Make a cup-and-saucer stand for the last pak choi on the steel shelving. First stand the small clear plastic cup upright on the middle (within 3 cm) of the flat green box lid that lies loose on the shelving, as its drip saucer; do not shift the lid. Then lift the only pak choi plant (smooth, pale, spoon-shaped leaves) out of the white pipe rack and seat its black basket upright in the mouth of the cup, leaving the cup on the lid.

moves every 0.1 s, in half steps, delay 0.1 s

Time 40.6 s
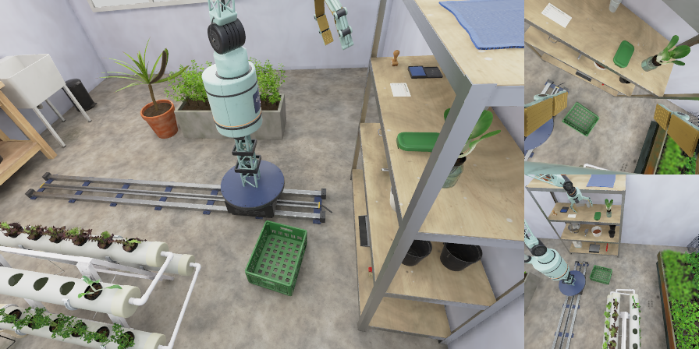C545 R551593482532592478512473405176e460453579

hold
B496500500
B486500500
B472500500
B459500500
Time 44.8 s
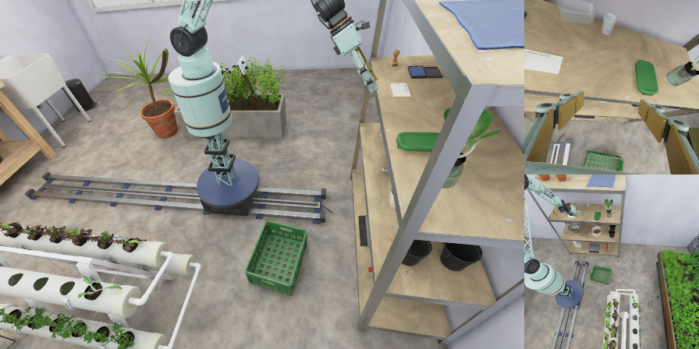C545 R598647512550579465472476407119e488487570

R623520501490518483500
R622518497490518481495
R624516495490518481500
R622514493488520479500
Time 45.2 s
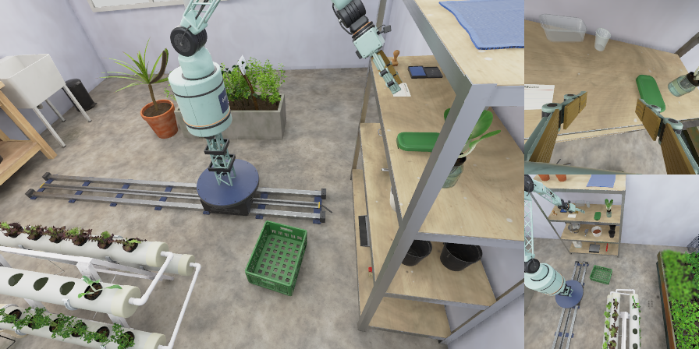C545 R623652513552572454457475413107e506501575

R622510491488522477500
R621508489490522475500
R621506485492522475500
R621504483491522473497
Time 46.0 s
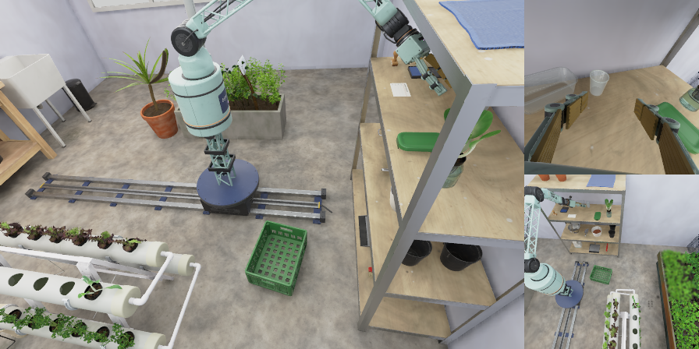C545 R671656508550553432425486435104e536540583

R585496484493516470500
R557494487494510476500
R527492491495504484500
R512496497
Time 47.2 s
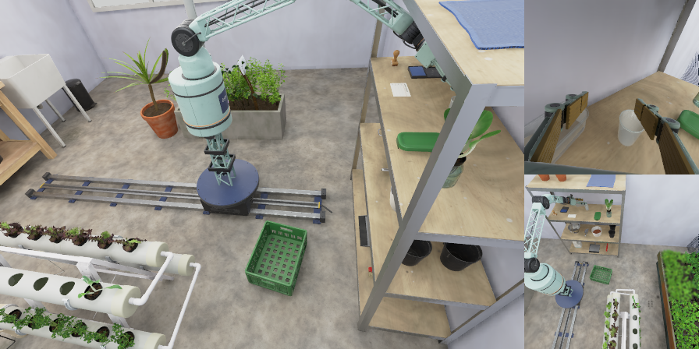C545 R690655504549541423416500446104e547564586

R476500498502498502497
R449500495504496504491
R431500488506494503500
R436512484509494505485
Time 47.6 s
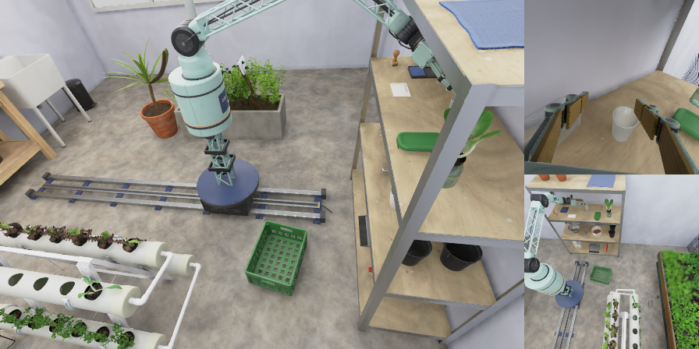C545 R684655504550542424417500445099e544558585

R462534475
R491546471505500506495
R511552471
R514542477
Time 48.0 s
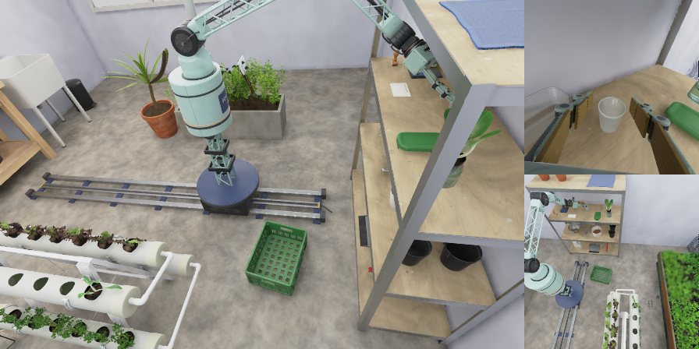C545 R678662499551546427418500442084e541552580

R507522487
hold
R500500500
hold
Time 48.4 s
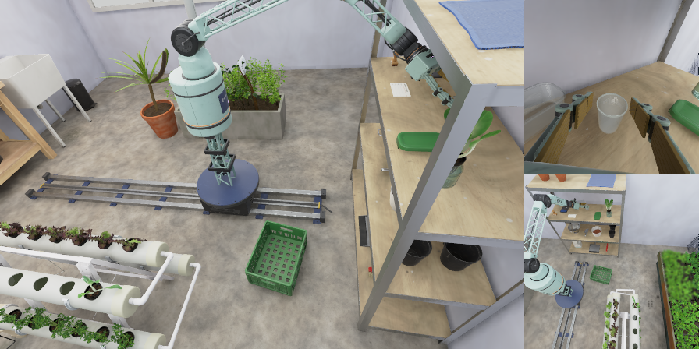C545 R679666496550546427418500443084e543558578

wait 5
R500500500500500500474
hold
hold
hold
hold
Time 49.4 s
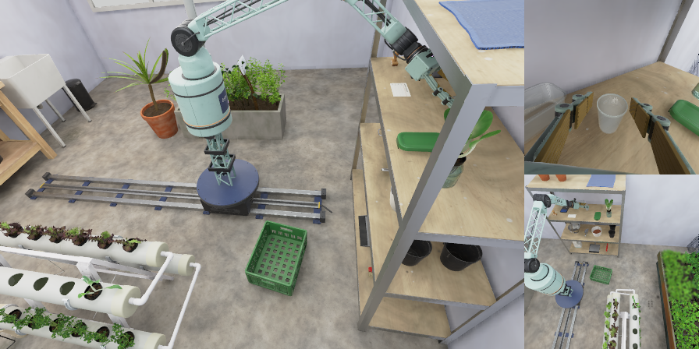C545 R680666496551546427418500443084e543558578

hold
hold
hold
hold
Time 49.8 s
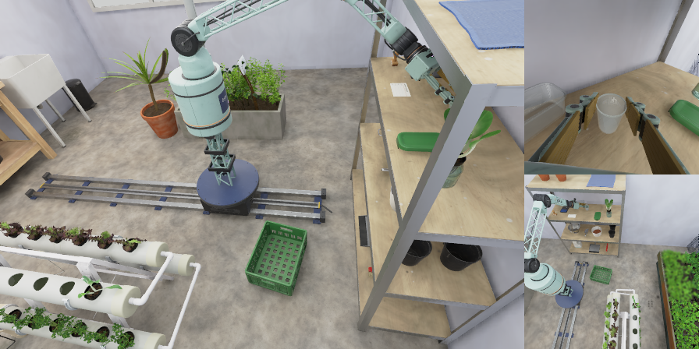C545 R680666496551546427418500443059e543558578

hold
R498488500
R498468498
R487452489
R472450476
R452462458
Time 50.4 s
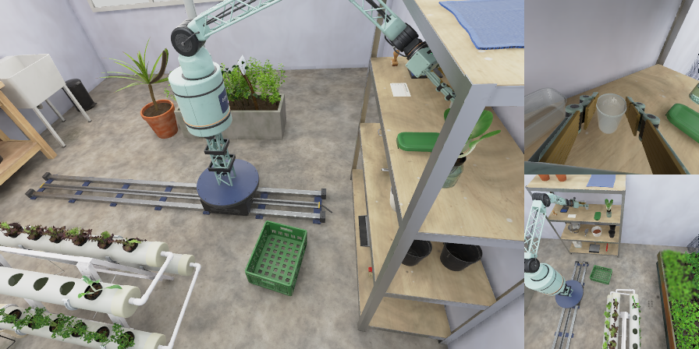C545 R679661496551546427418500443059e541554578

R435478444
R423494431
R419500429
R417498429
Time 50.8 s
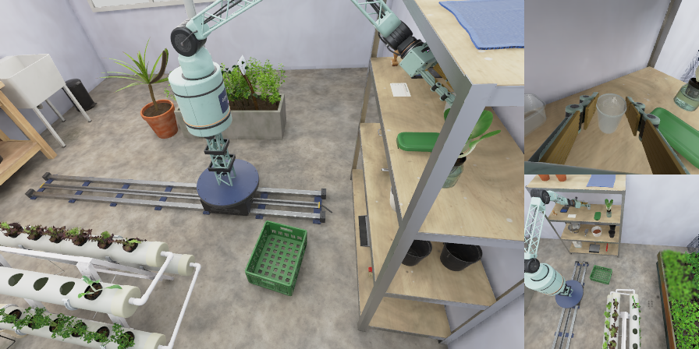C545 R666655485551546427418500442059e535543571

R417500429
R417500427
R417500427
R420498433
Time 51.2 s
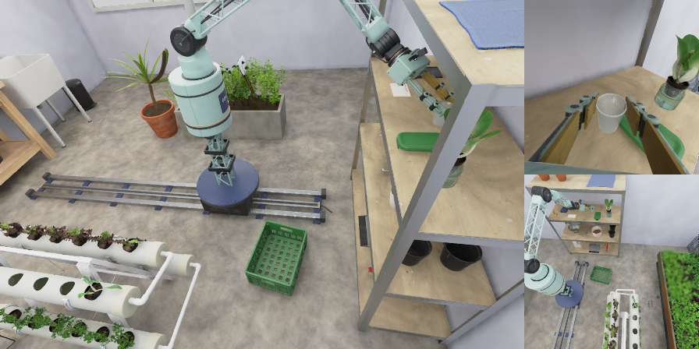C545 R650655470552546427418500442059e527534561

R424500435
R437498444
R452498458
R470500477
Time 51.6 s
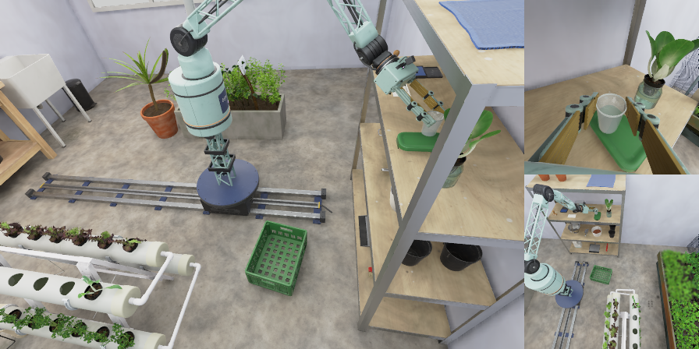C545 R634655457552546428418500442059e519528552

R487500489
R498500496
hold
hold
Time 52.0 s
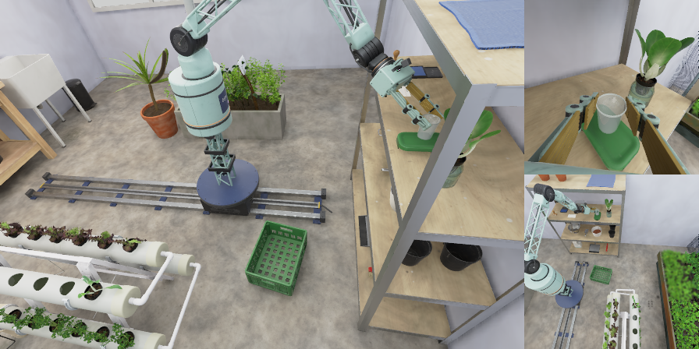C545 R630655454551546427418500442059e517527549

R500512500
R502524500
R502532498
R502526498
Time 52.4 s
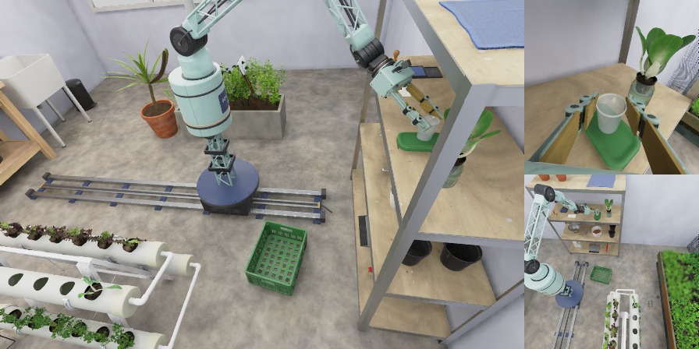C545 R631657454551546427418500443059e518529549

R500514500
hold
hold
R500500500502500500527
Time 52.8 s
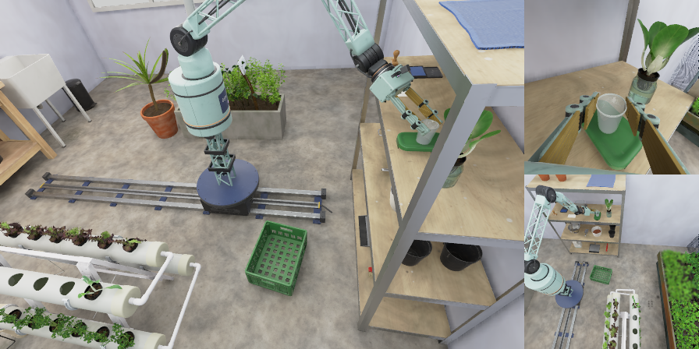C545 R631660454551546427418500443059e520531549

hold
hold
hold
hold
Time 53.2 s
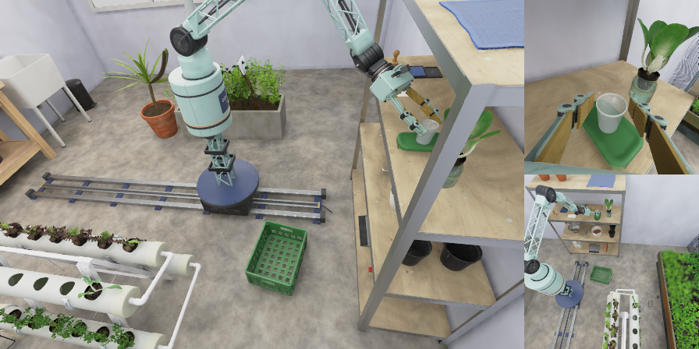C545 R631661454551546427418500443078e519531549

hold
R495492509500500500503
R486476521
R467456535500500500508
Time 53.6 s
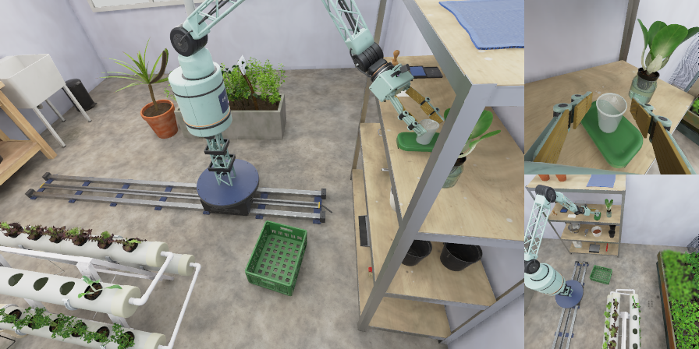C545 R630660455551546427418500443089e519530549

R444444541502502502500
R422448527504508504500
R404464503509512507500
R394484478511516509500
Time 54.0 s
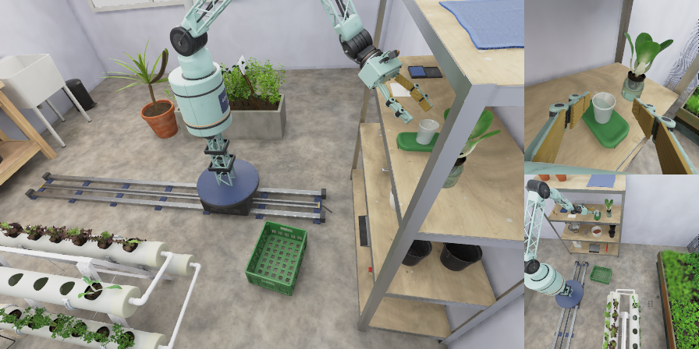C545 R620650461550547427417501444095e512517554

R386492462513516509500
R386496460513518509500
R388498458515518509500
R388504458515520509500
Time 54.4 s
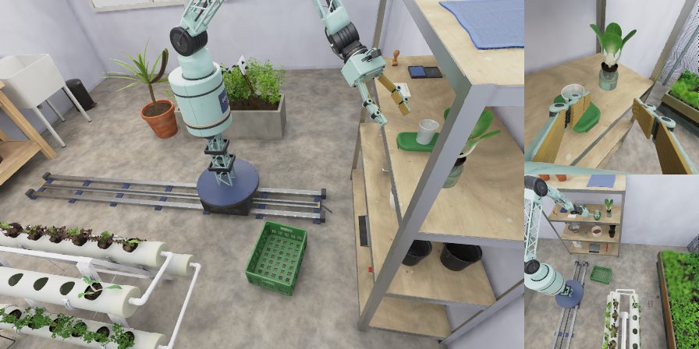C545 R595647455539556427412501453095e501507551

R386504458515520509500
R386510458515522509500
R388512458515522507500
R388518458515524507500
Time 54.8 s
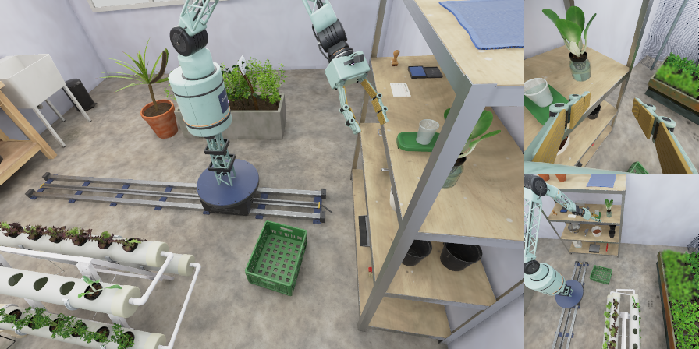C545 R575648447529563428407501463095e491500547

R388520458515524507500
R390522456515526507500
R390526458515526507500
R390530458514526505500
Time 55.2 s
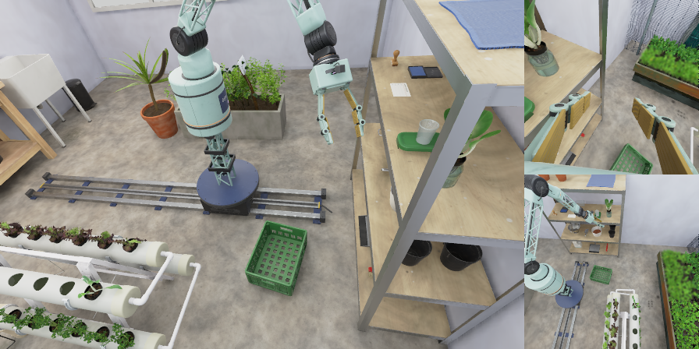C545 R550652437515572432402501480095e483497540

R390530458514528505500
R390532458516528503500
R394530460516526503500
R392530458514526503500
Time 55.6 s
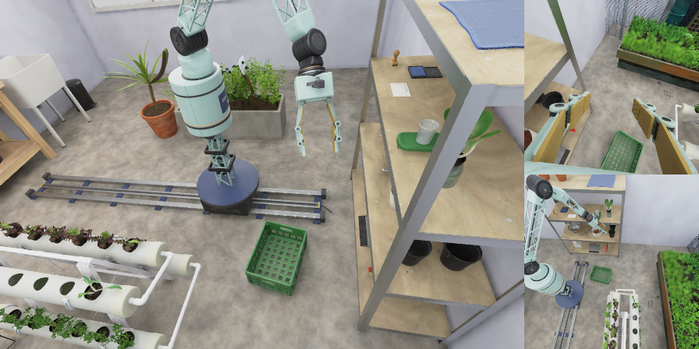C545 R528658429502579438400501498095e476497532

R392528458514526503500
R394528460514526501500
R394528460512526499500
R392530460510526499500
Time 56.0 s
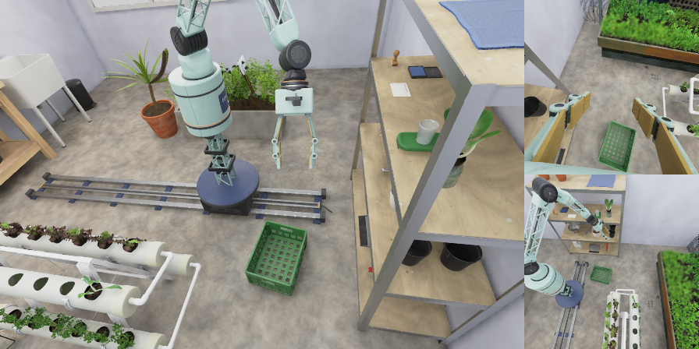C545 R506664420492585447401501516095e468498522

R394530458508524499500
R394528458508524499500
R394530460506524499500
R394532460504524500500
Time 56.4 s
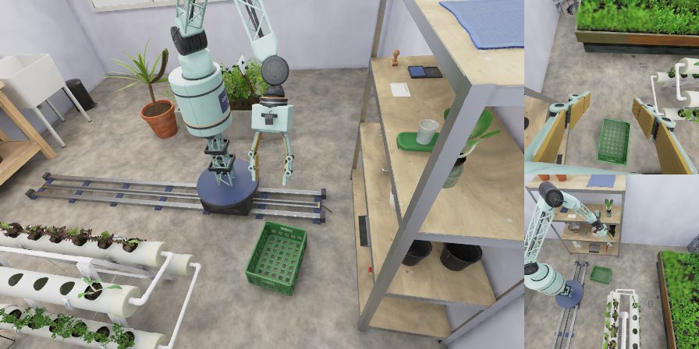C545 R484670412485588455405501532095e458501512

R396530459502524502500
R396530459502524502500
R396534459500526502500
R394532460498526502500
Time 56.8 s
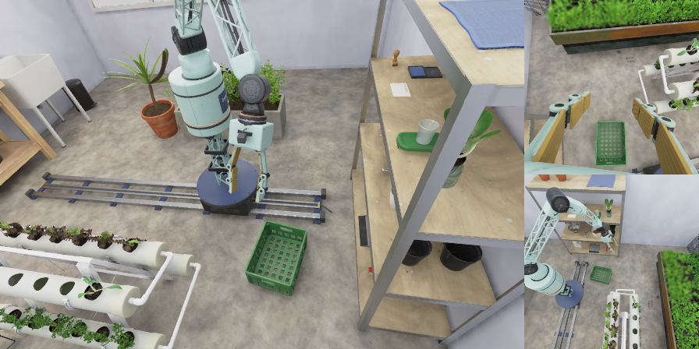C545 R462676403478589460412500548095e449506502

R396532459496524502500
R396534459496524504500
R396534457494524505500
R396534459495524507500
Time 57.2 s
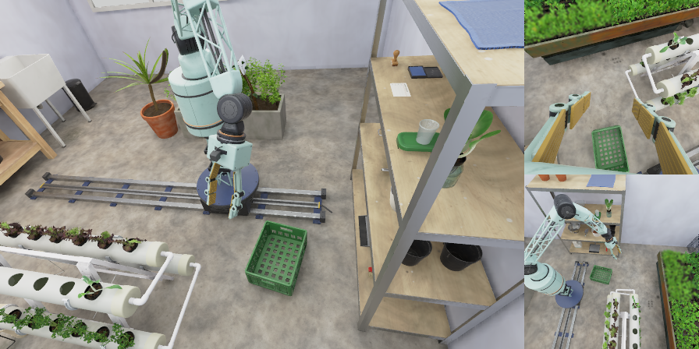C545 R440683395471589464422500563095e441512492

R396534459493522507500
R398536459491522509500
R398536459491524511500
R398536459489524513500
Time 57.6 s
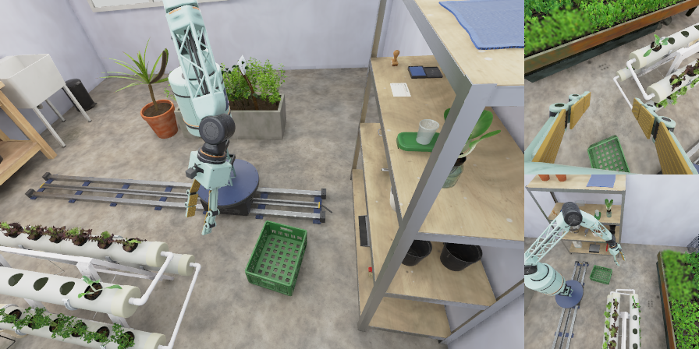C545 R419691386462586467434500575095e432521482

R398536459489522513500
R396538459489522515500
R398536457489522515500
R398538457489524515500
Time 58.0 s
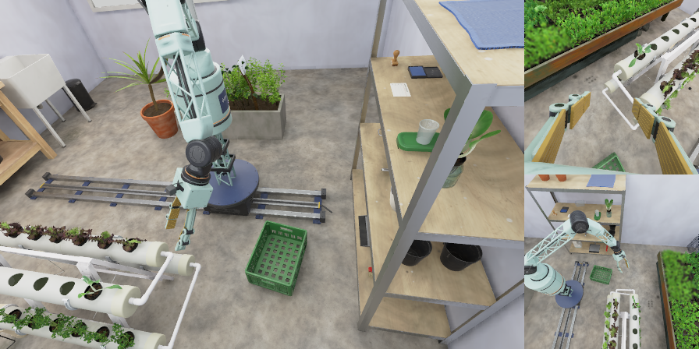C545 R397699378450581470447499585095e425533473

R398538459491524515500
R398538459491522515500
R398538459492520517500
R398540461492520517500
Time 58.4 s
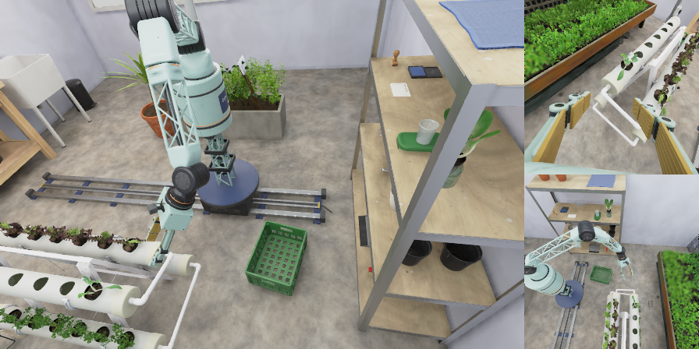C545 R376706370439575476463499593095e417548463

R398544465492520517500
R397546469493520517500
R397548471493518517500
R399552475493516517503
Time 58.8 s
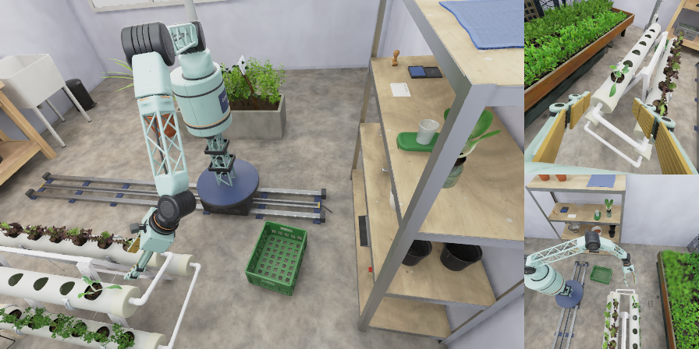C545 R355715363429569486479498598095e409567455

R400556481493514517500
R402558485495514514500
R404558487495512514500
R419550491495510512500
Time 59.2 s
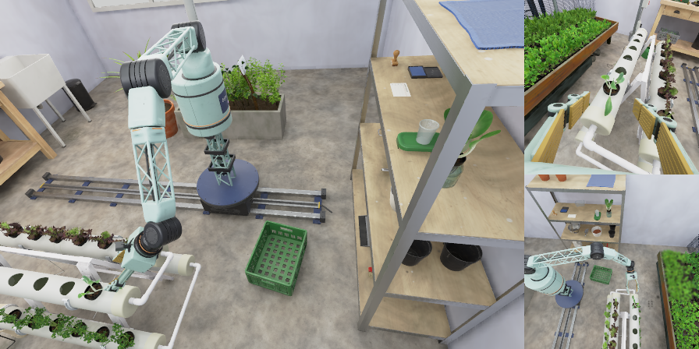C545 R334727360422562494492498600098e399589449

R441540493495506511500
R465524495497502508500
hold
hold
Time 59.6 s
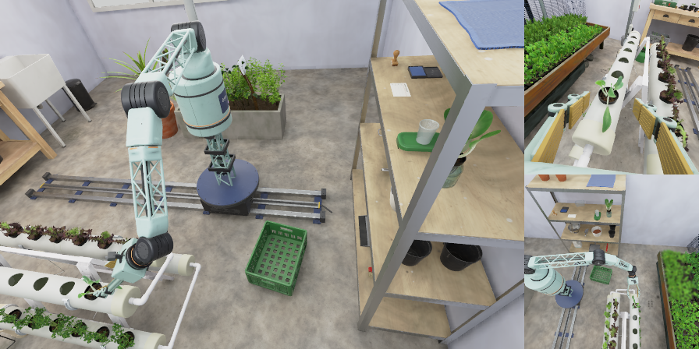C545 R323734359419558498497499600098e392605448

hold
hold
R482514498
R463530495500500500497
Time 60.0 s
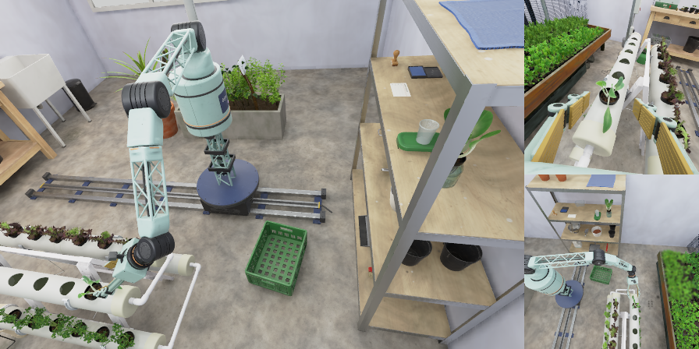C545 R323734358418557497496500600098e392606448

R439552492
R429558490498498500493
R431558492
R439550494498498500497
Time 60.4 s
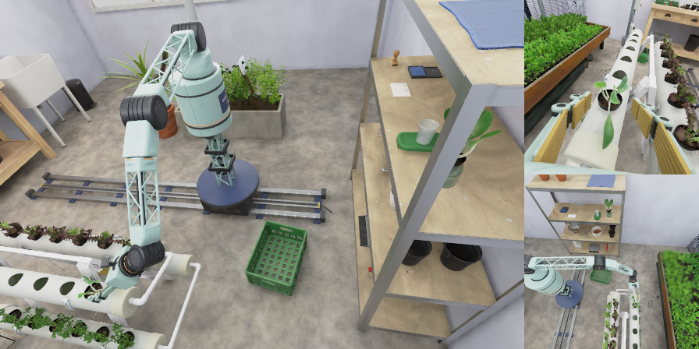C545 R310744357418558498497499600091e385617448

R455540496
R468530497
R482514498498496502500
R494506499
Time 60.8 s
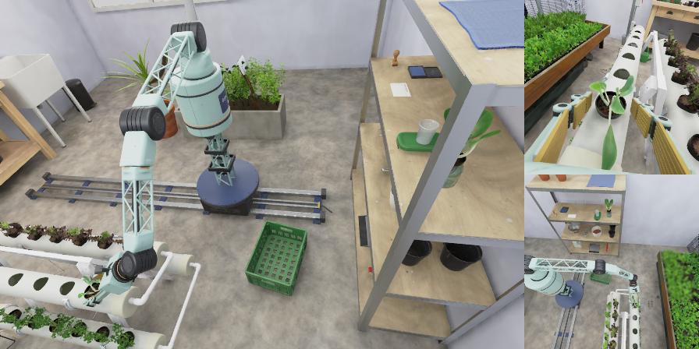C545 R302752356418558498497499600088e379628449

hold
hold
hold
R502500500500500500477
hold
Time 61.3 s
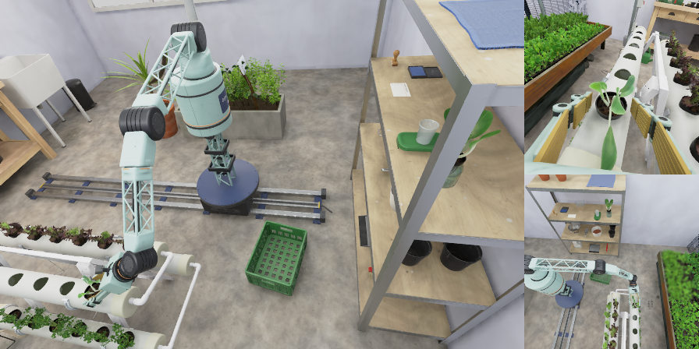C545 R301752356418557497496500600088e379628449

R500500500
hold
hold
hold
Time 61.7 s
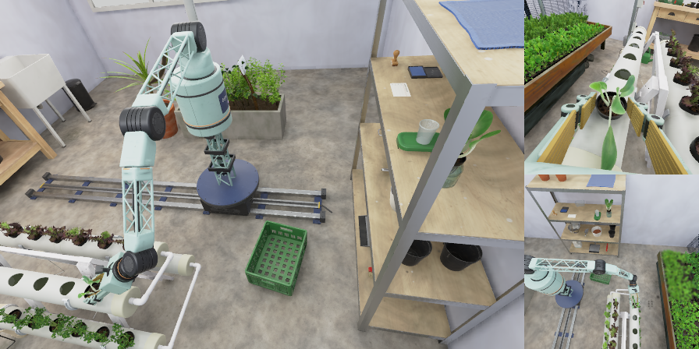C545 R302752356418557497496500600067e379628449

R500498500
R500486498500500500497
R500470498
R502456498
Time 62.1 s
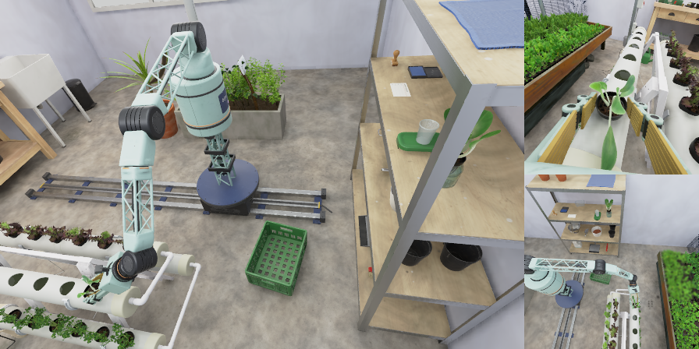C545 R301752356418557497496500600067e379627449

R502450500
R500440500
R498436502
R500444500
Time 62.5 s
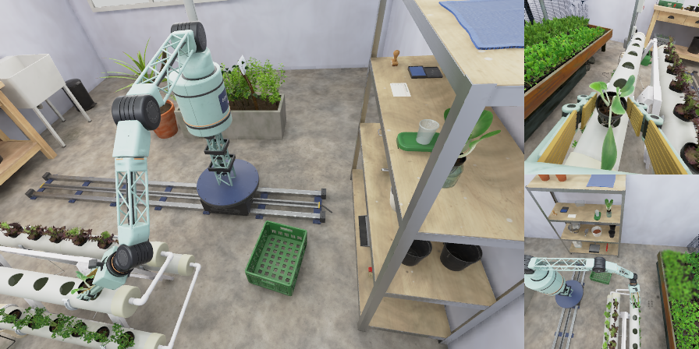C545 R302740356418557496495500600067e379616448

R500460500
R500480500
hold
R500500500
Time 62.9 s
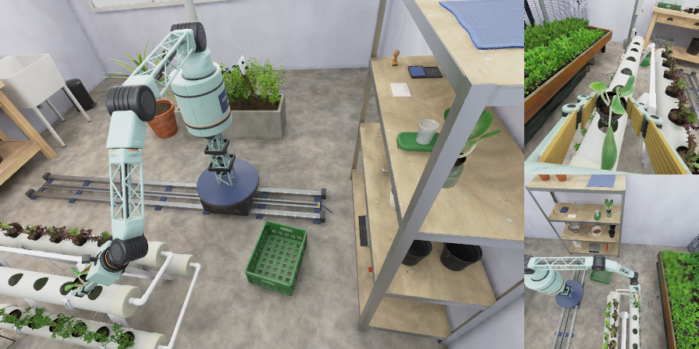C545 R302733356418557496495500600067e379607448

hold
R504498502
R521486508500496500500
R542472516500492500500
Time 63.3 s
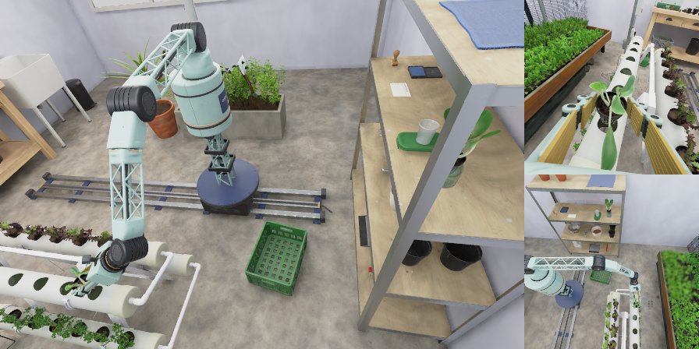C545 R302733356418557496495500600067e379608448

R567456528500488500500
R583450535500486500500
R592446540502486500500
R596446541502486498500
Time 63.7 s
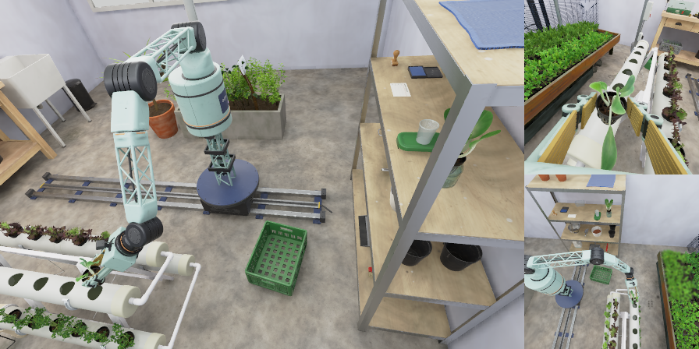C545 R316724362418556487485501599067e386590449

R596450539504486498500
R596450541504484500500
R600456541504484500500
R600460543504484500500
